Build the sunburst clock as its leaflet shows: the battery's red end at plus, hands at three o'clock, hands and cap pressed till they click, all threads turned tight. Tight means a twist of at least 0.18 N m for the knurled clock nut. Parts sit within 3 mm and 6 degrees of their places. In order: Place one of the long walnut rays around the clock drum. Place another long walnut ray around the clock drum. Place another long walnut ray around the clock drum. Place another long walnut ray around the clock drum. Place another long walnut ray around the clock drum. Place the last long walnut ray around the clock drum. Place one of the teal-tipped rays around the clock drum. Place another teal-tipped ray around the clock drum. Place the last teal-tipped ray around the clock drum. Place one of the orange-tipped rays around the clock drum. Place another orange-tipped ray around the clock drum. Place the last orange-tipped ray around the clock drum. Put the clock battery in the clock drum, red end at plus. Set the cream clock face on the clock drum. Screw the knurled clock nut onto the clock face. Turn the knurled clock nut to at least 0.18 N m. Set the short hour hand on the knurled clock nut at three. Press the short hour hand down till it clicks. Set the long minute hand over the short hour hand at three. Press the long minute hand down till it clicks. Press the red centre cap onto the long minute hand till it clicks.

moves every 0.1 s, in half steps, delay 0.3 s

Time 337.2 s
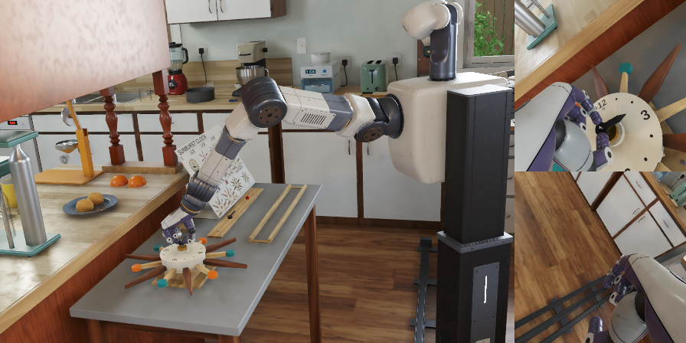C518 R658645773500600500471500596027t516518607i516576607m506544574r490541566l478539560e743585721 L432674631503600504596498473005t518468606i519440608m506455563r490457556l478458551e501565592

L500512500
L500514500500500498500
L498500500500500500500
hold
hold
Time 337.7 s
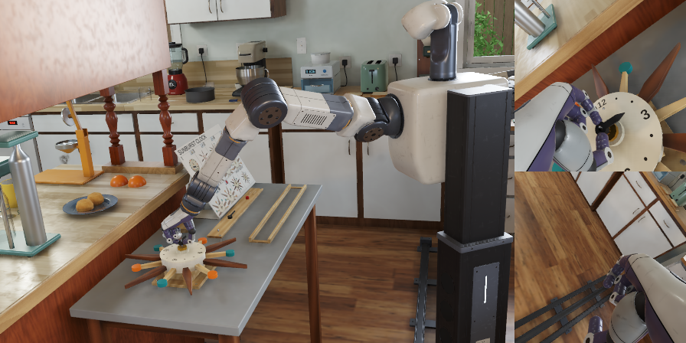C518 R658645773500600500471500596027t516518607i516576607m506544574r490541566l478539560e743585721 L432676631503600504596498473005t518467606i519440608m506455563r490457556l478458551e500567592

hold
L500500500
hold
L500500500500500498500t501493496i501506496m500499499
L500498500t501497498i500504498
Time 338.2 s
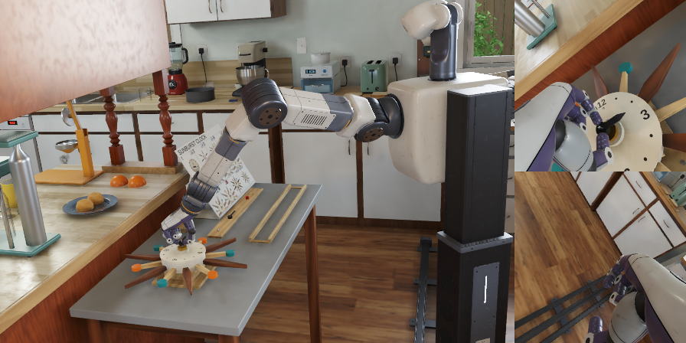C518 R658645773500600500471500596027t516518607i516576607m506544574r490541566l478539560e743585721 L432674631503600504596498473005t518468607i519440608m506455563r490457556l478458551e501566592

L500496500m500499500
L500496502492504498500m500500501l500500501
L498498502484510497500
L500502502486508497500
L500504502
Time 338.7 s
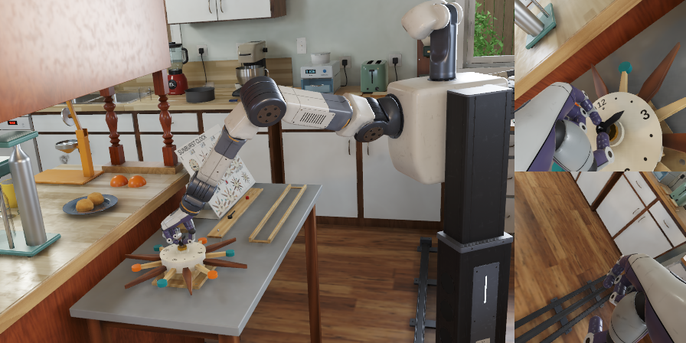C518 R658645773500600500471500596027t516518607i516576607m506544574r490541566l478539560e743585721 L432674631504600503596497472005t519468606i518440608m506454562r490457556l478458551e500564595

L500504502498500500500
L500504500
L500506500
L500510500
L498508500
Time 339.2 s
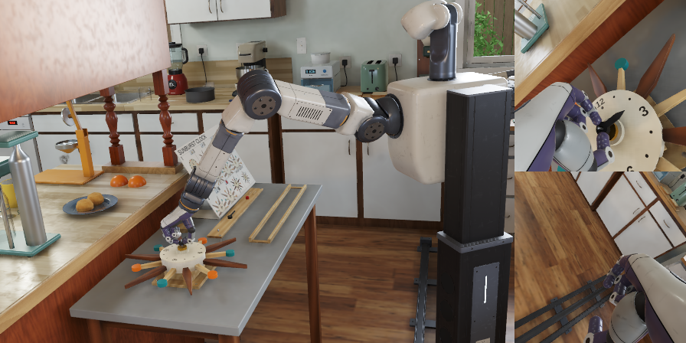C518 R658645773500600500471500596027t516518607i516576607m506544574r490541566l478539560e743585721 L432674631505600495595494469005t519468606i518440608m506455563r490457556l478458551e498562599

L500506500
L500500500t499496498i501506496
hold
Ll501500500
hold
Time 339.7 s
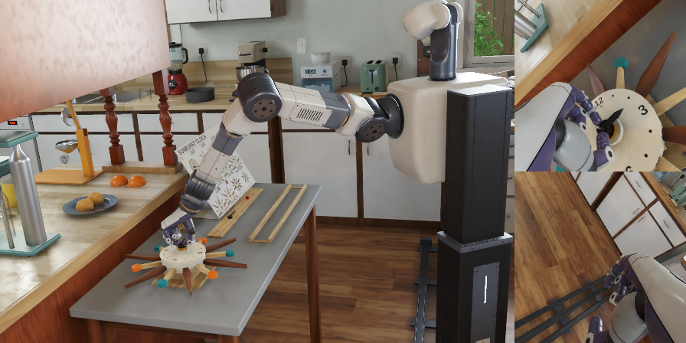C518 R658645773500600500471500596027t516518607i516576607m506544574r490541566l478539560e743585721 L432675631505600495595494469005t519467606i518440608m506455563r490457556l478458551e498563599

hold
hold
Lt500498499i501504498
Lt500499500i500501500
Lt500502500i500498500
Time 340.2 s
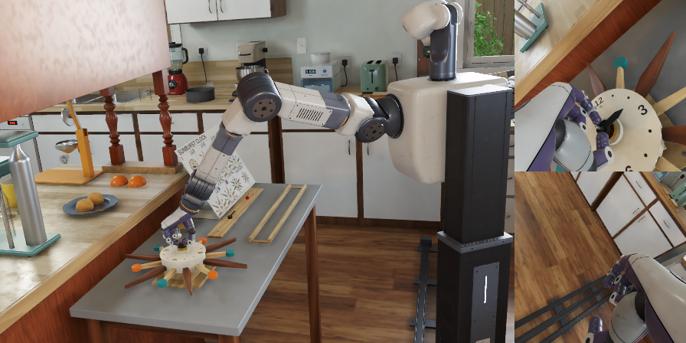C518 R658645773500600500471500596027t516518607i516576607m506544574r490541566l478539560e743585721 L432675631505600495595494469005t518467606i518440608m506455563r490457556l478458551e498563599

Lt500503501i500497500
hold
Lt500501500m500500501r500501501l500500501
L500498500m500501505r500502503l500502503
L500494500t499500500m500502507r500503505l500501503
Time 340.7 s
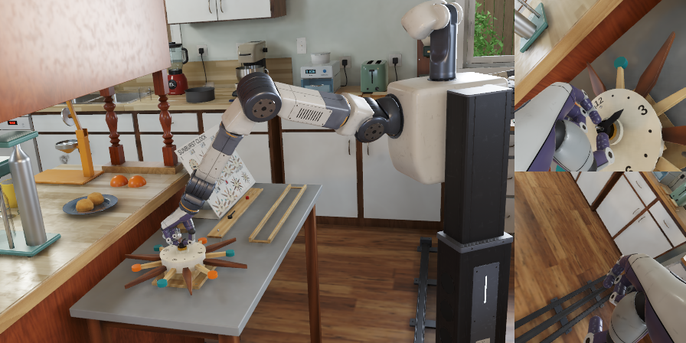C518 R658645773500600500471500596027t516518607i516576607m506544574r490541566l478539560e743585721 L432675631505600495595494469008t518469606i518437608m506455563r490457556l478458551e498563599

L500492500502500504500m500502508r500502506l501502505
L502492500507500510500m500500506r500501504l500500503
L502494502511502513500m500500504l500500503
L502496502r500500502l500500502
L500498500504500504500r500500502e505504490
